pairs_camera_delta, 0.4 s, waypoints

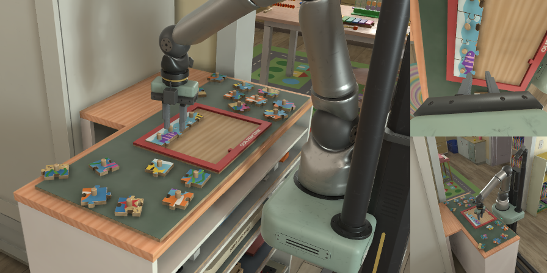R -79 -30 1281, -3 88 47, 97 15 -21, 30. Base. Camera 643, 3 -89 -46

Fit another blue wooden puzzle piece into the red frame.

position x=-28 y=+56 z=-91 rotation rx=-0.2 ry=-0.1 rz=+0.0 | base forward=+0 left=+0 turn_left=+0.0
